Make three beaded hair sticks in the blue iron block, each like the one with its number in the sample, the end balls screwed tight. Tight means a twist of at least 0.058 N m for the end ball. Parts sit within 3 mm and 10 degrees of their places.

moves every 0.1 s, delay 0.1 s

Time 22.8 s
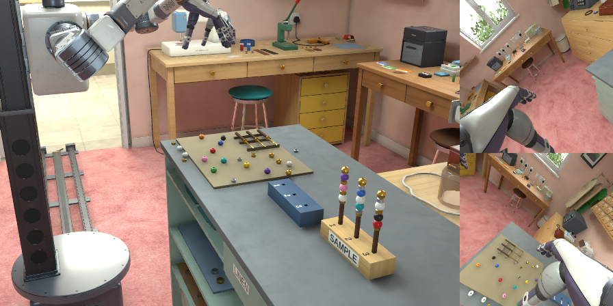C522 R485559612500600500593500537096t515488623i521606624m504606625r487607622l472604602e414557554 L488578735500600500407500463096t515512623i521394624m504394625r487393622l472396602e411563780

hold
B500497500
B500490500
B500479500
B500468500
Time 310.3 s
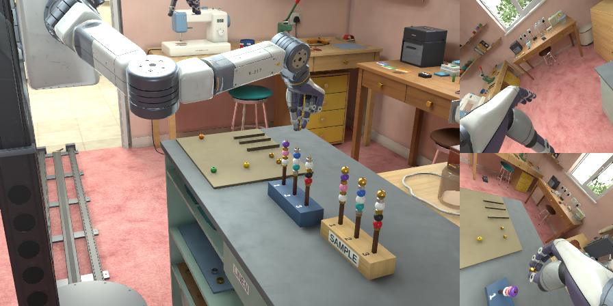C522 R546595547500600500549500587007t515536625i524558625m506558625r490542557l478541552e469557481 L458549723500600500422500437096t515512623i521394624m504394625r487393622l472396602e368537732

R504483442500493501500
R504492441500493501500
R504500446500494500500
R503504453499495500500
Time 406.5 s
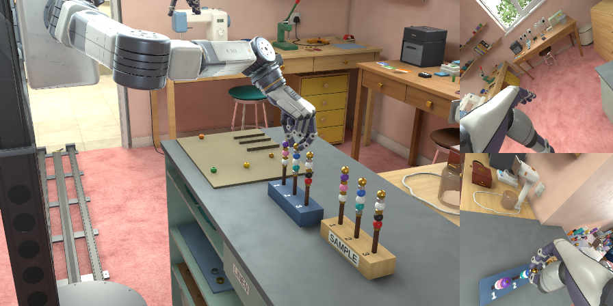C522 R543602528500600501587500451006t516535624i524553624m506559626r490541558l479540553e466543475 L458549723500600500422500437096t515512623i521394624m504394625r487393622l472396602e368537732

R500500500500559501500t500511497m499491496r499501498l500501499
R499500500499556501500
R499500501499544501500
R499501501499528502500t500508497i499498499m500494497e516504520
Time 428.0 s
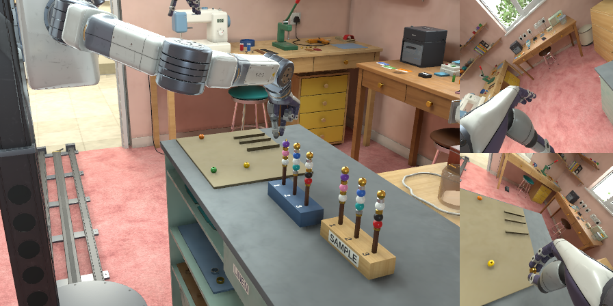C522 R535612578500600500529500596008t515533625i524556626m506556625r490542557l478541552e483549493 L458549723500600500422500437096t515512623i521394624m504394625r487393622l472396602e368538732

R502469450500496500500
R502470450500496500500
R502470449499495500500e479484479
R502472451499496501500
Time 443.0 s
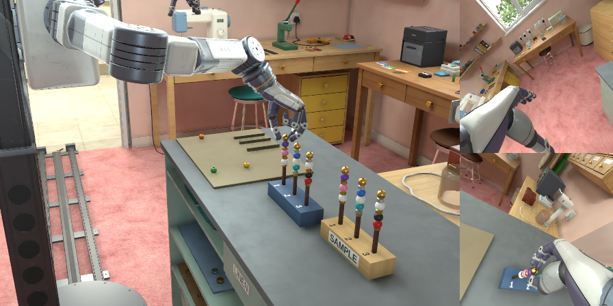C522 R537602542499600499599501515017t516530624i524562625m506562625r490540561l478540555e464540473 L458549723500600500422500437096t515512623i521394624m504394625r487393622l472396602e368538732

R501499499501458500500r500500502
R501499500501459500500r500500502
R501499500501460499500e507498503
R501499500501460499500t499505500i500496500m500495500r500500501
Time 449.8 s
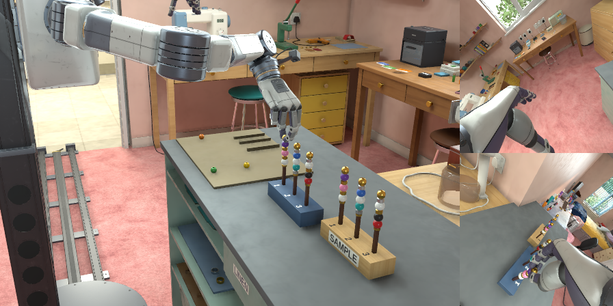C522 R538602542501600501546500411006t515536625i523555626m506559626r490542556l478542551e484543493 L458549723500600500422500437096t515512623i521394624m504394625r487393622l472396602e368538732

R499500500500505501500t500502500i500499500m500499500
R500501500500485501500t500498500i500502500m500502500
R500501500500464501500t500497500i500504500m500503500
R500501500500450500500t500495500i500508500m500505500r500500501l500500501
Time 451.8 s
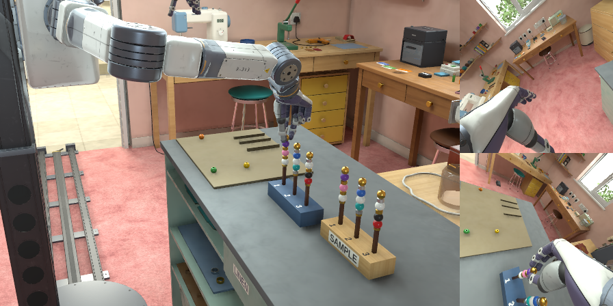C522 R538602542500600500538500593010t515533625i524558626m506558626r490540566l479540559e465539474 L458549723500600500422500437096t515512623i521394624m504394625r487393622l472396602e368537732

R500500499500509500500t500507498i499497498m500496498
R500501499500518500500t501513496i499497497m500494497r500500497l500500498
R500501500500528500500i499498498m500494498
R499500500500535500500r500500497l501500497
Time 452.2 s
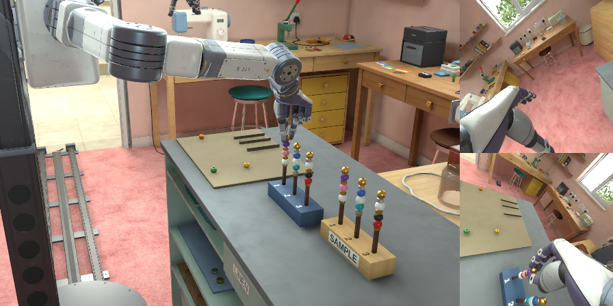C522 R538602542500600500540500592009t515533625i524555626m506558626r490540566l479540559e464539473 L458549723500600500422500437096t515512623i521394624m504394625r487393622l472396602e368537732

R499500500500539500500i499496499r500500497
R500500500500540500500t501511497i499495498m500493497l501501498
R500500501501541500500t501512496i499494498m500492497r500500497l500500498
R501500501500542500500t501513496l500500498
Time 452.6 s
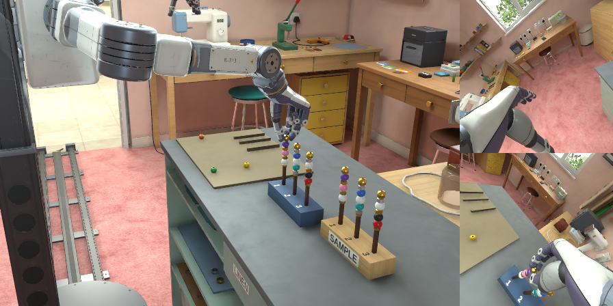C522 R537602542500600499580501560007t515534624i524556625m506558626r490540562l479540556e460538471 L458549723500600500422500437096t515512623i521394624m504394625r487393622l472396602e368537732

R501500501500546500500r500501497l500500498e514500508 Le500500501
R501500500500550500500r500501497l500501498
R501500500500554499500t502514496m499492496l500501498
R501501500500556500500
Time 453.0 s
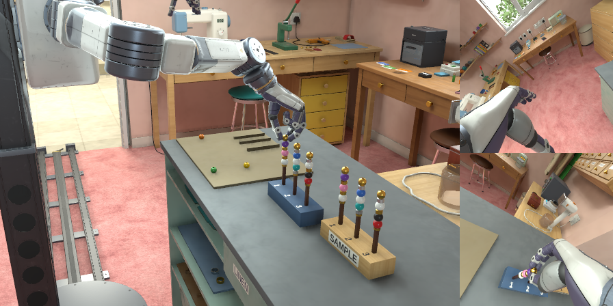C522 R537602542499600500600501506007t515534624i524556625m507558626r490541558l478540553e465538474 L458549723500600500422500437096t515512623i521394624m504394625r487393622l472396602e368537732

R501500501500558500500r500501499l500501498e540505534
R500501500499559501500
R500500500499560501500
R500500500499557501500r500501499
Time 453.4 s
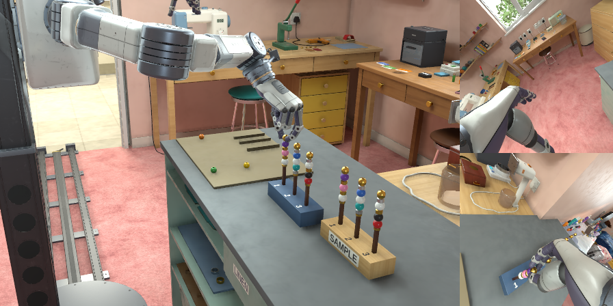C522 R538602542501600501578500438007t516535624i524556625m506557625r490542557l478542551e477541485 L458549723500600500422500437096t515512623i521394624m504394625r487393622l472396602e368537732

R500500500499546501500
R499501500499530501500t500510497i499496499m500494498e515503521
R499500500500509501500t500503499i500499499m500498499
R499500500500489501500t500499500i500501500m500501500r500499501
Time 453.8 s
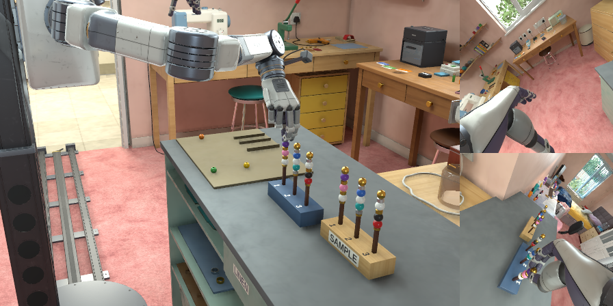C522 R538602542501600500528500404007t516535625i524556625m506557625r490542556l478542551e486544497 L458549723500600500422500437096t515512623i521394624m504394625r487393622l472396602e368537732

R500501500500468501500t500497500i500503500m500503500
R500501499500453501500t500496500i500505500m500504500
R499500500500443500500i500504500
R499500500500441500500i500504500m500503500r500500501l500500501
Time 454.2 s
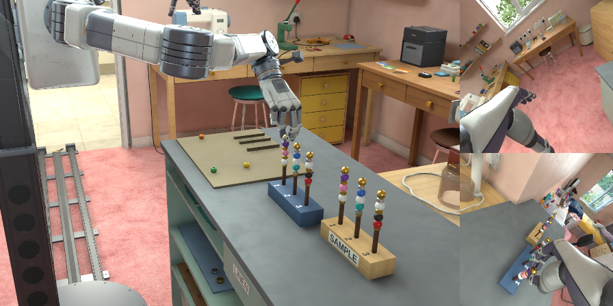C522 R538602542500600500557500418013t516531625i524559625m506560626r490541557l478542551e483542491 L458549723500600500422500437096t515512623i521394624m504394625r487393622l472396602e368538732

R499500500500441499500t499500500m500501500r500498503l500499503e461489462
R499500500500441500500r500499506l501497504
R500499500501443500500t499501500l500499504
R500499500501446500500r500499503
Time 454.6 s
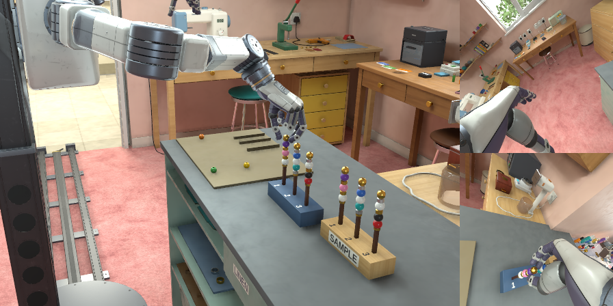C522 R538602542500600499596500471018t516530625i524562625m507563626r490540559l478541553e469539477 L458549723500600500422500437096t515512623i521394624m504394625r487393622l472396602e368538732

R500499499501451499500r500500502l500500502
R500499499501455499500r500500502
R501500499501458499500l501500502
R502500500501459500500r500500502
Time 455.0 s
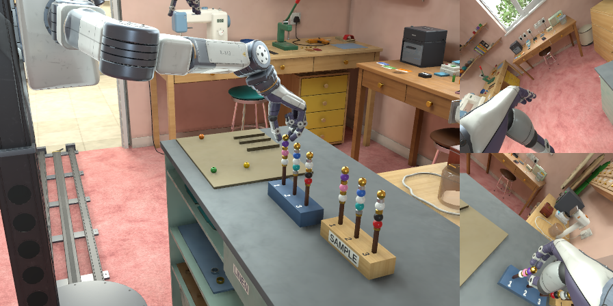C522 R537602542499600499590501544017t515531625i524563625m506563626r490540564l478540556e461538471 L458549723500600500422500437096t515512623i521394624m504394625r487393622l472396602e368538732

R502500500501460500500l500500502
R501499500501460500500t500506500i500496500m500494500l500499502
R500499500501465499500i500495500
R500499500501473500500t500506500m500494500
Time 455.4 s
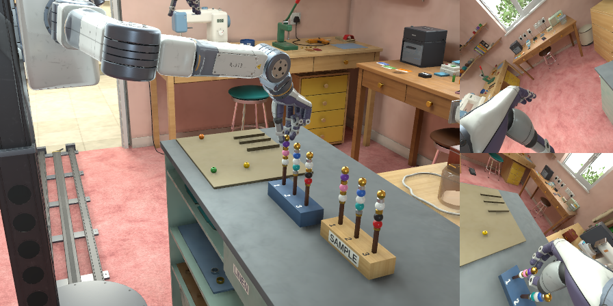C522 R538602542500600499556501583015t515532625i524562625m507562626r490540566l478540559e463538472 L458549723500600500422500437096t515512623i521394624m504394625r487393622l472396602e368538732

R500500501500484500500t500500499i499495500m500499499
Ri499495500
Rt499503499i500498500m500497499
Rt500510498i500499499m500495499
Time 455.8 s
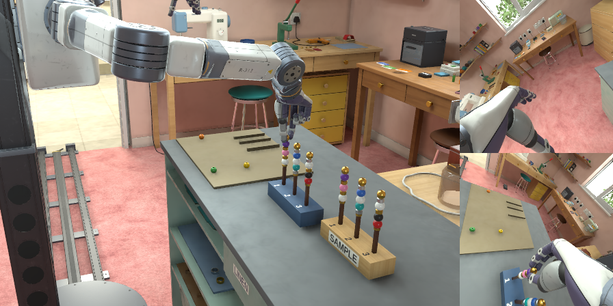C522 R538602542500600500533500594010t516532625i524557626m507559626r490540566l478539559e466539474 L458549723500600500422500437096t515512623i521394624m504394625r487393622l472396602e368538732

Rt500514497i499498499m499493498r500500497l501500497
R500500499500503500500i499497498
R500500500500510500500t500511497r500500497
R500500500500520500500m500493497r500500497l501501497
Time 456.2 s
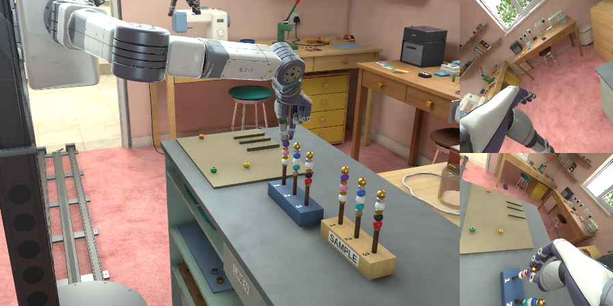C522 R538602542500600500534500594007t516535625i524557626m506559626r490540564l479539557e465539474 L458549723500600500422500437096t515512623i521394624m504394625r487393622l472396602e368538732

R500500500500531500500r500500497
R499501499500537500500
R499501500500540500500t500511496m500492496r500500497l500500498
R500501501500541500500t500513496i499496499l500500498
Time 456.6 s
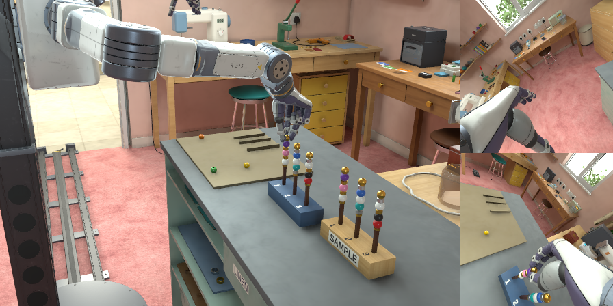C522 R537602542500600499564501577007t516535625i524556625m506559626r491540560l480540554e462538472 L458549723500600500422500437096t515512623i521394624m504394625r487393622l472396602e368538732

R501501501500541500500t500514496m499491496l500500498
R501500500500543499500t500514495m499491496r499501498l500501498e509498504
R501500500500547499500i499495498
R501500500500552500500
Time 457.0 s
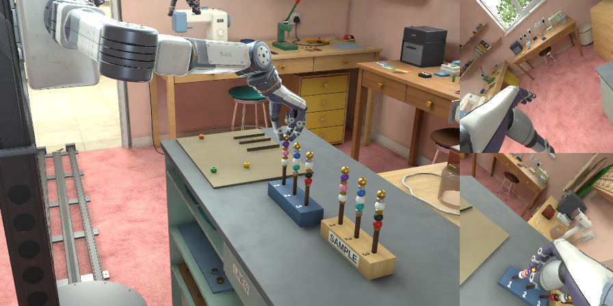C522 R537602542499600499591501541007t516535625i524556625m506559626r491540558l479540552e461538471 L458549723500600500422500437096t515512623i521394624m504394625r487393622l472396602e368538732

R501501500500556500500r500502499l500501499
R501500500500558500500
R501500500500559500500e541505537
R501500500500560500500
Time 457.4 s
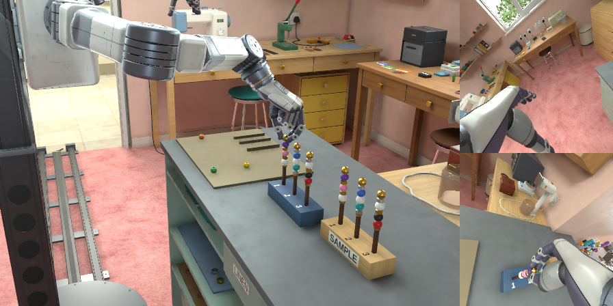C522 R537602542500600501594500466006t515536624i524556625m506559626r490542556l478542551e471540479 L458549723500600500422500437096t515512623i521394624m504394625r487393622l472396602e368538732

R500500500499560501500
R499501501499554501500
R499500501499542502500
R499500501500524501500t500508498i499498500m500494498r500501500e512502517
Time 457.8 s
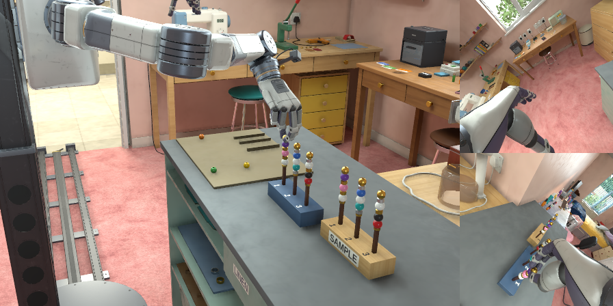C522 R538602542501600500545500411006t515536624i524556625m506559626r490542556l478542551e484542493 L458549723500600500422500437096t515512623i521394624m504394625r487393622l472396602e368537732

R499500500500503501500t500501500i500499500m500499500r500501500
R500500499500483500500t500498500i500502500m500502500r500499500
R500501499500462501500t500497500i500504500m500504500r500499500
R500501499500449500500t500497500i500504500m500504500
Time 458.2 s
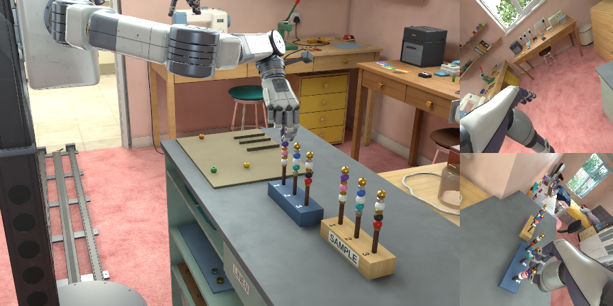C522 R538602542500600500534500406009t516534625i524556625m506560626r490542556l478542550e486543496 L458549723500600500422500437096t515512623i521394624m504394625r487393622l472396602e368538732

R499500500500442500500t500497500i500503500e467491462
R499500500500441500500i500502500r500499502l500500502
R499499500500440500500i500502500m500500499r500499506l500499503
R499500500500441499500r500499505l501498506
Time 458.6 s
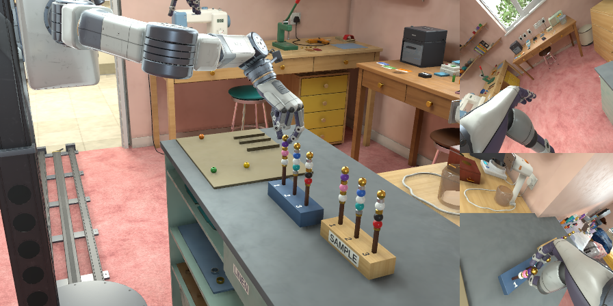C522 R538602542499600500586500450016t515530625i524561625m506563626r490541557l478542551e475540483 L458549723500600500422500437096t515512623i521394624m504394625r487393622l472396602e368538732

R500499500501444499500l500499503
R500500500501447500500r500500502l501498503
R501499499501453500500r500500502l500499503
R501500500501457499500t500501500
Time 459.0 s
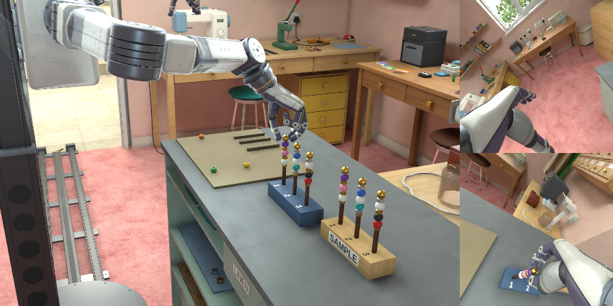C522 R537602542499600499598501521017t515530625i524562625m506563625r490540562l479540556e463538473 L458549723500600500422500437096t515512623i521394624m504394625r487393622l472396602e368538732

R501499500501459499500r500500502
R501500500501459500500i500501501r500500502l500500502
R501499499501459500500
R501500500501461500500t499506500i500495500m500495500r500500502
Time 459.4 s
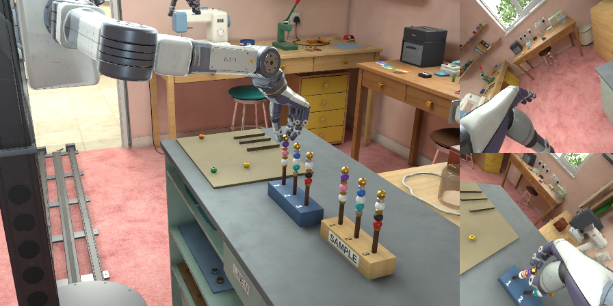C522 R537602542500600499572501569016t516531625i524562625m506563625r491540564l479539559e461538471 L458549723500600500422500437096t515512623i521394624m504394625r487393622l472396602e368538732

R501499500501468499500i500493500e513499507
R500500500500477500500t500506500i500493500m500495500
R500499500500488500500t500501499i500494499m500500499
R499500500500499500500t500505499i499497499m500497499
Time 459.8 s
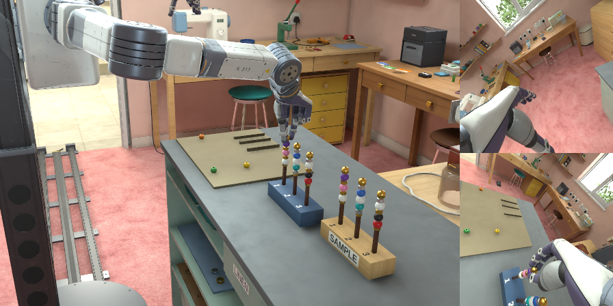C522 R538602542500600500537500593009t515534625i524558626m506560626r491540566l478539560e465538474 L458549723500600500422500437096t515512623i521394624m504394625r487393622l472396602e368538732

R500500500500510500500t500511497i499496498m500495498r499500498l500500498
R500500500500519500500t501513496m500494498r500500497l501500497
R500500500500529500500i499496498
R499501500500536500500i499496499m500493498r500500497l501501497
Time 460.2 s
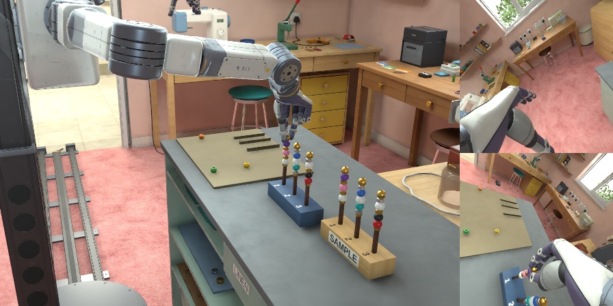C522 R538602542500600500544500590007t515536625i524556625m506560626r490540565l479539558e464538473 L458549723500600500422500437096t515512623i521394624m504394625r487393622l472396602e368538732

R499500500500539500500m500493497r500500497
R500500501500540500500t501512496i499495498m500492496l501500498
R500500501500540500500t501514496i498494498m500491496r500500497l500500498
R501500500500543500500t501515495l500500498
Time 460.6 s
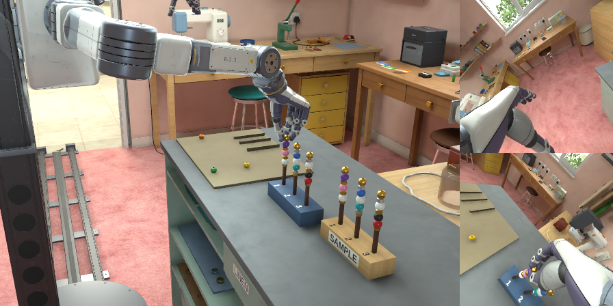C522 R537602542499600500581501559006t515536625i524555625m506560626r490540561l479540555e461538471 L458549723500600500422500437096t515512623i521394624m504394625r487393622l472396602e368538732

R501500500500546499500r500500497l500500498
R501500500500550499500l500501498
R501501501500554500500r500501498e531501521
R501501500500557500500
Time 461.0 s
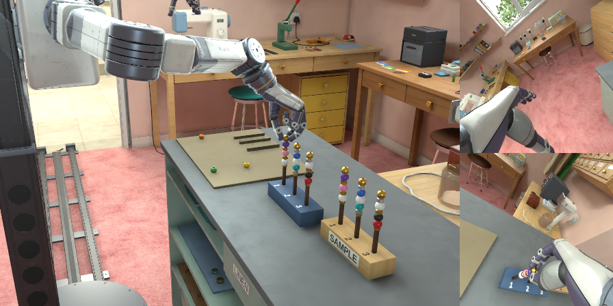C522 R537602542500600500600500505006t515536625i524555626m507560626r491540558l479540553e465539474 L458549723500600500422500437096t515512623i521394624m504394625r487393622l472396602e368538732

R501500500500558500500
R501501500499559500500r499501499l500501499
R500501500499559501500
R500500500499556501500e532507539
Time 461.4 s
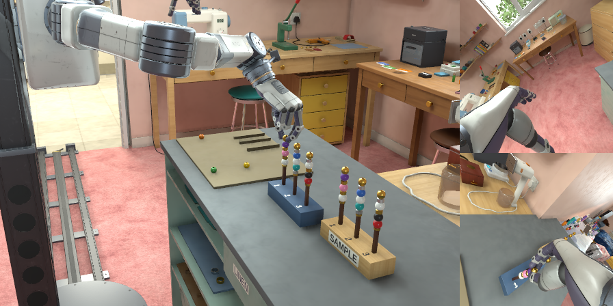C522 R538602542501600501583500444006t515536625i524555626m507560626r491541557l479541552e478540485 L458549723500600500422500437096t515512623i521394624m504394625r487393622l472396602e368538732

R499500500500544501500i499495498r500502499
R500500500500529501500t501510497i499496499m499494498r500501500
R499501500500507501500t500503499i500499499m500498499
R499500500500487501500t500499500i500501500m500501500r500499500
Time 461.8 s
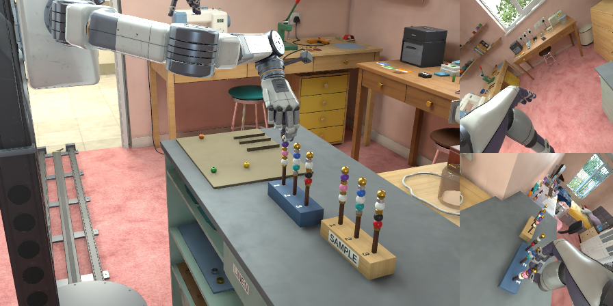C522 R538602542501600500528500404006t515536625i524555625m507560626r490543556l478542551e487543497 L458549723500600500422500437096t515512623i521394624m504394625r487393622l472396602e368537732

R500501500500464501500t500497500i500504500m500503500r500499500
R500500499500448500500t500495500i500507500m500505500r500499501l500500501e474489466
R500500499500440500500t500493500i500509500m500507500r500499502l500499501
R499499500500438500500t500495500i500506500m500503500r500499506l501498505
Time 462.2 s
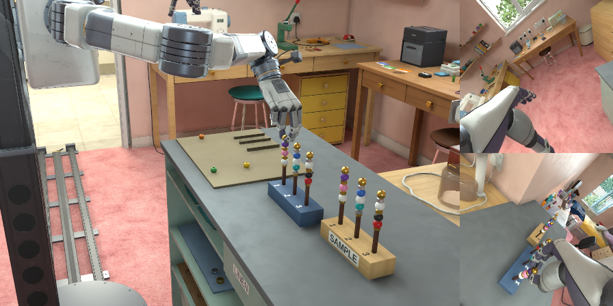C522 R538602542500600500560500420013t515533625i524559625m506563626r490541557l478542551e482541491 L458549723500600500422500437096t515512623i521394624m504394625r487393622l472396602e368537732

R499500500500437500500t500498499m500500499r500499505l500499503
R499500500500437499500l500499503
R499499500501442499500t500501500r500500502l500500502
R500499500501447500500r500500502
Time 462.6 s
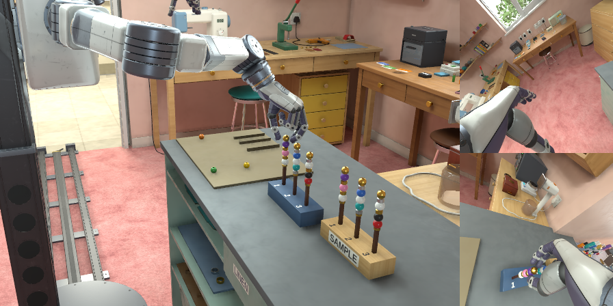C522 R538602542499600499598501478022t515528624i524565625m506566625r490540562l478540555e468539476 L458549723500600500422500437096t515512623i521394624m504394625r487393622l472396602e368538732

R501499500501452500500r500500502l500500502
R501500500501456499500r500500502
R501500500501458499500r500500502l500500502
R501500499501459500500
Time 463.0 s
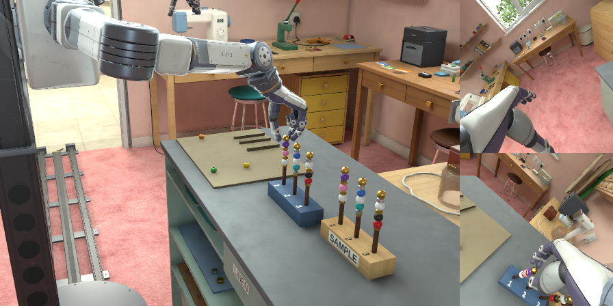C522 R537602542499600499586501550021t515529625i524565625m506565625r490540564l478540558e461538471 L458549723500600500422500437096t515512623i521394624m504394625r487393622l472396602e368538732

R501499499501460500500l501500501
R501499500501459500500e514500508
R501499501501461499500l501499501
R501499501501468499500
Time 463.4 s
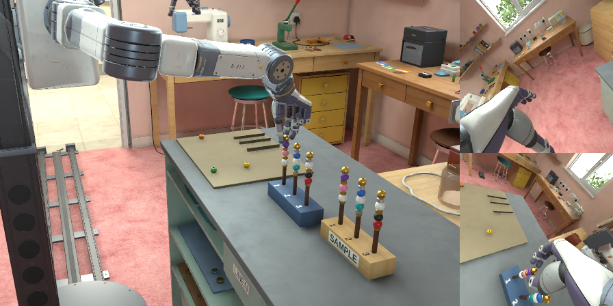C522 R537602542500600499555501584021t515529625i524565625m506565625r490540566l478540559e463538473 L458549723500600500422500437096t515512623i521394624m504394625r487393622l472396602e368538732

R500500501501478500500
R500500500500489500500
R500500500500496500500
hold
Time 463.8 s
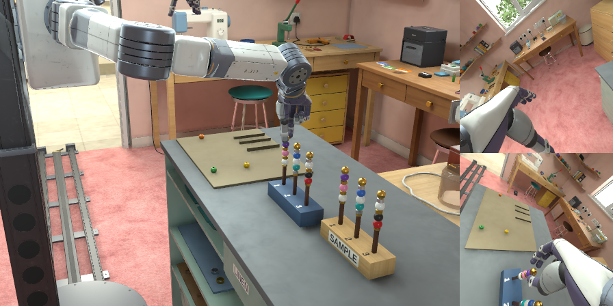C522 R538602542500600501519499598021t515529625i524565625m506565625r490540566l479539560e468539476 L458549723500600500422500437096t515512623i521394624m504394625r487393622l472396602e368538732

hold
R500500500
hold
Rt500503500i500496500m500496500
R500500499t500505499i500498500m500499500
R500501497t500504500i500496500m500497500
